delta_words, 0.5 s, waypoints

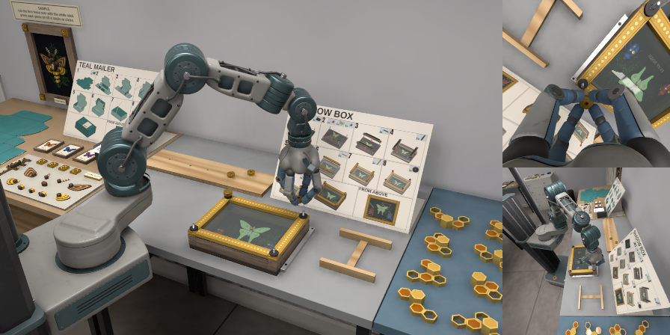R 97 735 1161, -1 100 0, -84 -1 55, 18, tips 0 -18 156, 18 0 156, 0 19 157, -19 0 157. Base. Camera 846, -2 48 88, 100 4 0

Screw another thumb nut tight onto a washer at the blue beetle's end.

R right 12 down 10 near 17 ccw 11 close 15t500513493i479500488m500478488r520500488
